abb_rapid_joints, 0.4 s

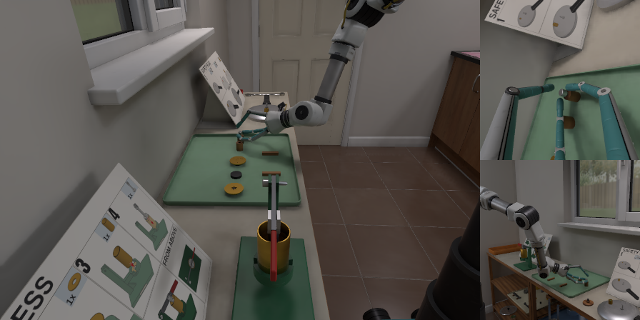R joints 52 66 -121 82 -29 -59 -26, 550 -601 57, 76 -50 -41, -33 23 -91, 28, tips 0 -20 199, 18 10 199, -18 11 199. Torso joints 515. Base. Camera 535 448 525, 2 -87 -50, -100 0 -4
MoveAbsJ [52.2,66.0,-120.9,82.4,-29.4,-59.1,-26.0], vmax, fine, tool0;
g_MoveTo 28.1;
Set_thumb [0.0,-20.3,199.3];
Set_index [17.6,9.9,199.3];
Set_middle [-17.9,10.6,199.3];
Set_torso [514.6];
Set_base [0.0,0.0,0.0];

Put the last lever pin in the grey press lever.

MoveAbsJ [52.1,65.9,-120.9,82.3,-29.4,-59.0,-26.0], vmax, fine, tool0;
g_MoveTo 17.6;
Set_thumb [0.0,-16.1,199.3];
Set_index [13.6,8.0,199.3];
Set_middle [-10.2,6.0,199.3];
Set_base [0.0,0.1,0.0];
